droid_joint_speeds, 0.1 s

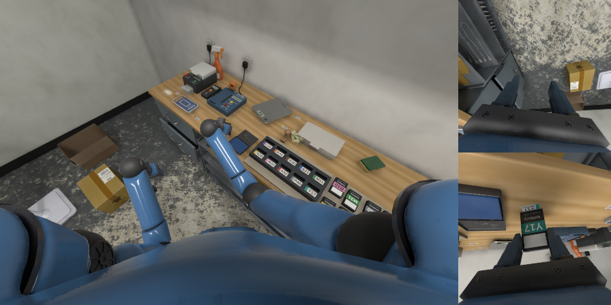R joints -32 28 84 -37 -84 50, 659 -15 70, 65 -30 -70, 42 91 0, 51. L joints 20 -4 127 0 -105 0, 423 341 4, 28 10 -95, -34 94 0, 59. Torso joints 578. Base. Camera 99 -4 690, 54 -3 -84, -6 -100 0

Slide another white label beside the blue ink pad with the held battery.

[-0.24, -0.03, 0.00, -0.33, -0.27, 0.41, 0.53, 0.00, 0.00, -0.01, 0.00, 0.00, 0.00, 0.37, 0.000, 0.000, 0.000, 0.00]
